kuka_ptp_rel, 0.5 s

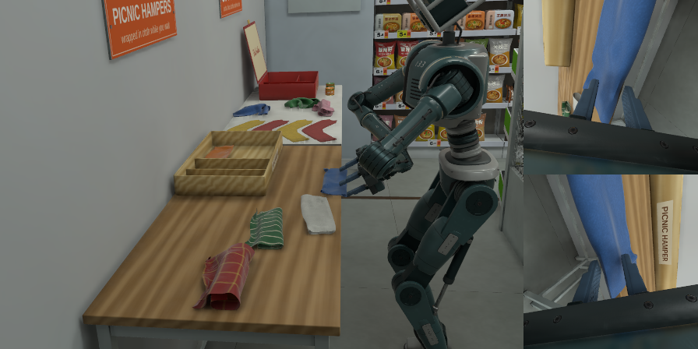R joints 58 20 -123 121 -14 -105 29, 355 -61 5, 87 0 -49, 49 0 87, 31. L joints 53 30 -121 124 -23 -100 24, 354 97 7, 88 -2 -47, -47 -1 -88, 35. Torso joints 417. Base. Camera 362 1897 706, 15 -93 -34, -99 -14 -4

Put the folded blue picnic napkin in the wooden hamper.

R: PTP_REL {A1 -1.19, A2 0.61, A3 1.24, A4 0.12, A5 -1.88, A6 -0.36, A7 -1.79}
R: GRIP(0.1)
L: PTP_REL {A1 0.33, A2 0.27, A3 0.13, A4 0.41, A5 -0.18, A6 0.00, A7 -0.02}
L: GRIP(0.0)
